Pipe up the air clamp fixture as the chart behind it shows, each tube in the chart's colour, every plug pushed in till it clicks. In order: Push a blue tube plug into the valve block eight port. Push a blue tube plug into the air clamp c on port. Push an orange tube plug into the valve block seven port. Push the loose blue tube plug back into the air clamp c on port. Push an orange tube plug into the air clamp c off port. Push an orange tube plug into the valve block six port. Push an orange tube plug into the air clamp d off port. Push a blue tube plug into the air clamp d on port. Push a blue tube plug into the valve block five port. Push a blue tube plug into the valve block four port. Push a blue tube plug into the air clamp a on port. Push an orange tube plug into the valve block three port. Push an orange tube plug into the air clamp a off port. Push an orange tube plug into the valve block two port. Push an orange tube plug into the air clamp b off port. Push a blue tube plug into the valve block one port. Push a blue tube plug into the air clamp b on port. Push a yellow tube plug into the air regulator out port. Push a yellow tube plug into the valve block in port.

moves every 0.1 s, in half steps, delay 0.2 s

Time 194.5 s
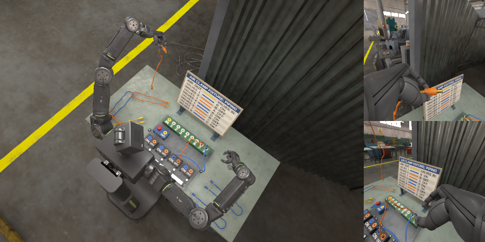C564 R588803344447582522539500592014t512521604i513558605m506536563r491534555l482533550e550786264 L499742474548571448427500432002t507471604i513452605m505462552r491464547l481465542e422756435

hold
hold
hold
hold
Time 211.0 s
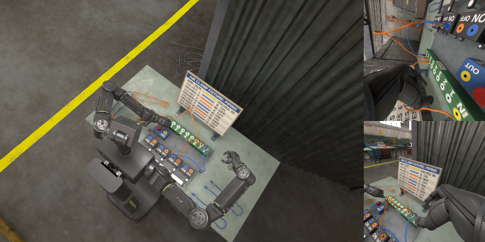C564 R588803344447582522539500592014t512521604i513558605m506536563r491534555l482533550e550787264 L509875426536583543416509553014t512479604i513442605m505463561r492467555l482467550e412829456

L384470611457438521500
L383474614454438515500m500500501
L382482612453438512500
L393496601456444508500
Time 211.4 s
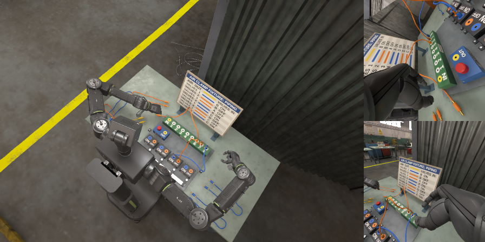C564 R588803344447582522539500592014t512521604i513558605m506536563r491534555l482533550e550787264 L489870444511595530402505521014t512479604i513442605m505463562r492467555l482467550e392819454

L407510587461450504500
L428518568471460503500
L447520551478470500500
L467512530487482501500
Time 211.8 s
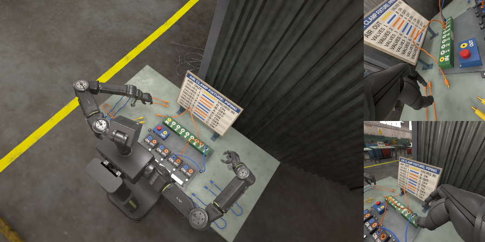C564 R588802344447582522539500592014t512521604i513558605m506536563r491534555l482533550e550787264 L472870459501600508401502489014t512479604i513442605m505463562r492467555l482467550e377815447

L482506515
hold
hold
hold
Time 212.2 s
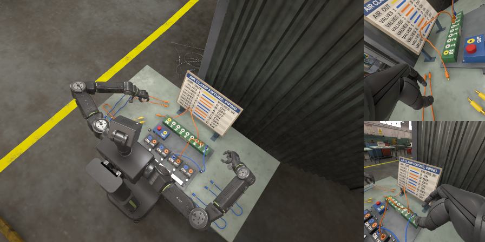C564 R588803345447582522539500592014t512521604i513558605m506536563r491534555l482533550e550787264 L467872464501600500402501479014t512479604i513442605m505463562r492467555l482467550e372815444

hold
hold
L499500498
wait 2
R497520499
R497546499
R499580498
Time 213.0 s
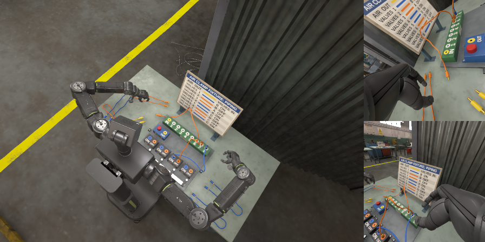C564 R588803344447582522539500592014t512521604i513558605m506536563r491534555l482533550e550787264 L467872464500600500402500479014t512479604i513442605m505463562r492467555l482467550e372816444

R499606498e493514488
R499622496e496514491
R499628496e501524491
R499616496e506532493
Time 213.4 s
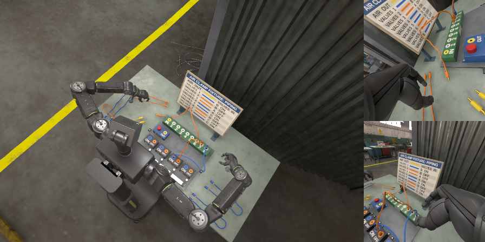C564 R588813345447582522539500592014t512521604i513558605m506536563r491534555l482533550e550789263 L467872464500600500402500479014t512479604i513442605m505463562r492467555l482467550e372816444

R497602499
R497580499
R497558499
R497534499
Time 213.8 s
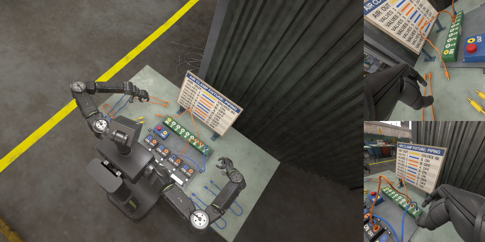C564 R588835344447582522539500592014t512521604i513558605m506536563r491534555l482533550e550793262 L467872464500600500402500479014t512479604i513442605m505463562r492467555l482467550e372815444

hold
hold
hold
hold
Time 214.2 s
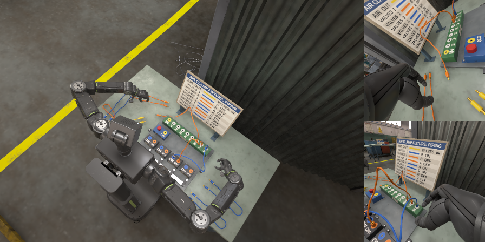C564 R588841344447582522539500592014t512521604i513558605m506536563r491534555l482533550e551795262 L467872464500600500402500479014t512479604i513442605m505463562r492467555l482467550e372815444

hold
hold
hold
R499498498
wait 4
B497494506
B493483515
B488470526
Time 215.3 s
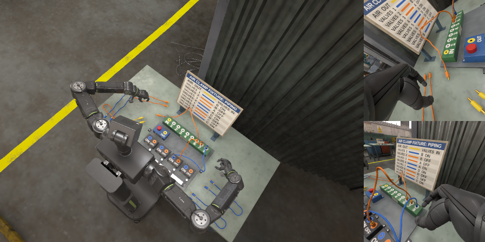C564 R588841344447582522539500592014t512521604i513558605m506536563r491534555l482533550e551795262 L467872464500600500402500479014t512479604i513442605m505463562r492467555l482467550e372815444

B484459535
B481451543
B480445548
B479442550
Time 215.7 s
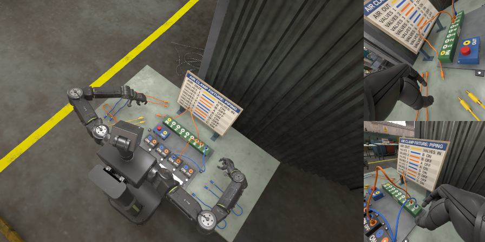C564 R593841344446582518532500595014t512521604i513558605m506536563r491534555l482533550e562795259 L464873455500600500404500472014t512479604i513442605m505463562r492467555l482467550e371815428

B479442551
B479444549
B481450543
B484459536
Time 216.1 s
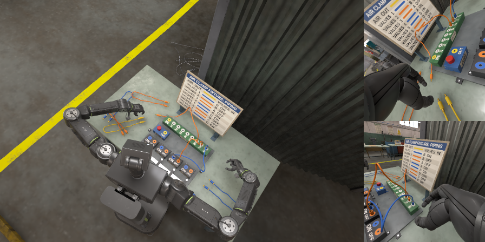C564 R605841343443582510518500598014t512521604i513558605m506536563r491534555l482533550e587795255 L461872434500600500409500458014t512479604i513442605m505463562r492467555l482467550e373815394

B488469527
B492480517
hold
hold
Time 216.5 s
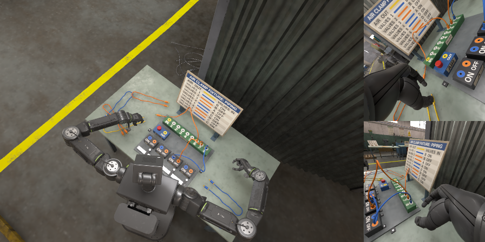C564 R614841343442582504507500600014t512521604i513558605m506536563r491534555l482533550e606795255 L461872419500600501414500448014t512479604i513442605m505463562r492467555l482467550e377815368

B500500500
E490506
E465519
E434535
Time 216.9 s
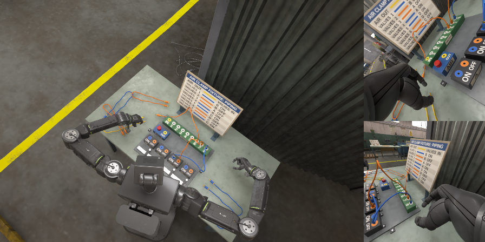C564 R614841345443582503505501600014t512521604i513558605m506536563r491534555l482533550e608795254 L460873417500600500415500447014t512479604i513442605m505463562r492467555l482467550e378815365

E413546
E414546
E437533
hold
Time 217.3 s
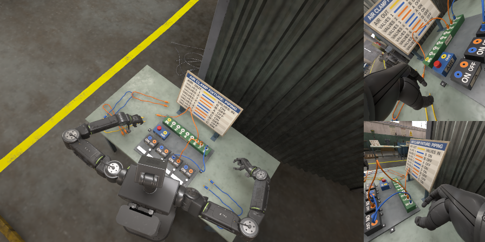C564 R615841344443582503505500600014t512521604i513558605m506536563r491534555l482533550e608795254 L461872416500600500415500447014t512479604i513442605m505463562r492467555l482467550e378815365

hold
hold
hold
hold
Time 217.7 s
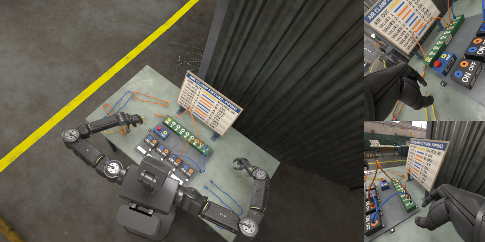C564 R615841344443582503505500600014t512521604i513558605m506536563r491534555l482533550e608795254 L461872416500600500415500447014t512479604i513442605m505463562r492467555l482467550e378815365

hold
L514510515506490504500
L533522535513480509500
L560542562520464517500
L581556582527452522500
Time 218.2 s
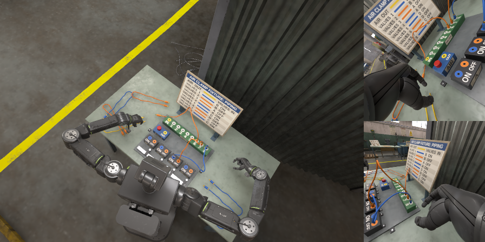C564 R615841344443582503505500600014t512521604i513558605m506536563r491534555l482533550e608795254 L461873417500600501416500446014t512479604i513442605m505463562r492467555l482467550e379816366

L596564598529444528500
L601568604533440530500
L604570605530440534500e693556596
L603570603529440535500
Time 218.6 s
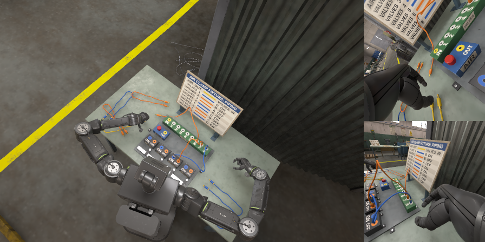C564 R615841344443582503505500600014t512521604i513558605m506536563r491534555l482533550e608795254 L470880427488599509428498431014t512479604i513442605m505463562r492467555l482467550e393821381

L593564592524446535500
L579558577518452531500
L560548557513462527500
L543536541510472520500
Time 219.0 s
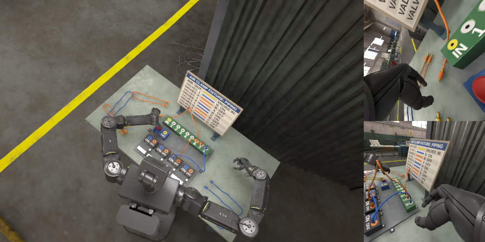C564 R615841345443582503505500600014t512521604i513558605m506536563r491534555l482533550e608795254 L487893447463591515459498409014t512479604i513442605m505463562r492467555l482467550e425831394

L523522524508484512500
hold
hold
hold
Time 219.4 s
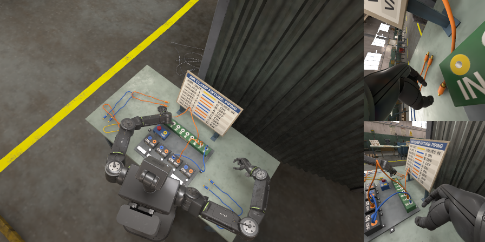C564 R615841344443582503505500600014t512521604i513558605m506536563r491534555l482533550e608795254 L496900455449585512476499403014t512479604i513442605m505463562r492467555l482467550e448836394

hold
hold
L499508498
L498520496
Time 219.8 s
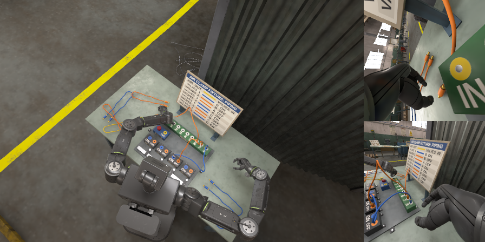C564 R615841344443582503505500600014t512521604i513558605m506536563r491534555l482533550e608795254 L496901456448584512477500403014t512479604i513442605m505463562r492467555l482467550e450837394

L498534496
L498544496
L498544496
L498536496
